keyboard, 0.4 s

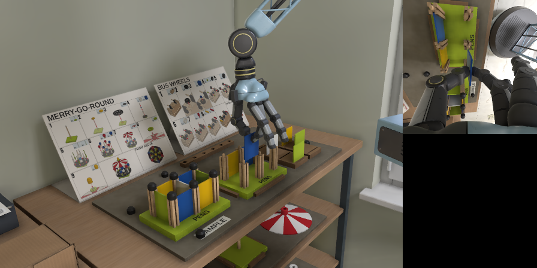R 128 435 1102, 7 99 -9, 71 -11 -69, 0, tips 0 -11 174, 30 98 176, 0 9 177, -30 95 177. Camera 627, -2 36 93, 100 5 0

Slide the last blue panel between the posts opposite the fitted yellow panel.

> f7 w1
